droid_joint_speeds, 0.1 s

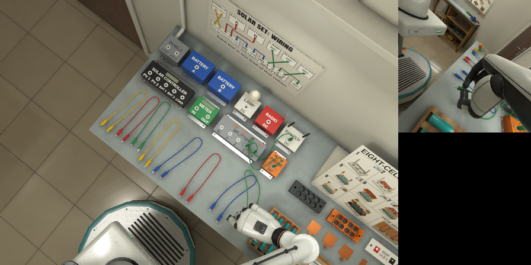R joints 30 39 80 -111 -120 78, 531 -161 44, -6 14 -99, -29 95 15, 0, tips 25 53 154, 27 78 156, 9 64 89, -15 61 79, -31 59 72. Torso joints 431. Base. Camera 496 43 1404, 12 11 -99, 71 -70 1

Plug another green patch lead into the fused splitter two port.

[0.24, -0.27, 0.39, 0.37, 0.28, -0.48, 1.00, 0.001, 0.011, -0.010, 0.001, -0.010, -0.010, 0.000, 0.000, 0.000, 0.000, 0.000, 0.000, 0.000, 0.000, 0.000, 0.000, 0.000, 0.000, 0.00]
